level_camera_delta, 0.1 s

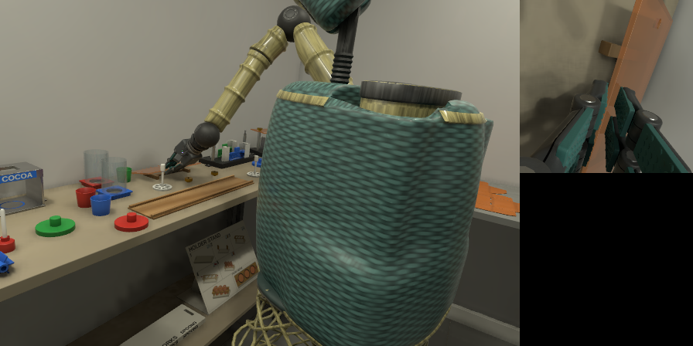R -300 362 1271, -61 67 42, -55 -74 38, 11. Base. Camera 404, 3 26 96, 99 -10 0

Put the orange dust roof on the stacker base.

R497485500509500511489 B500500500
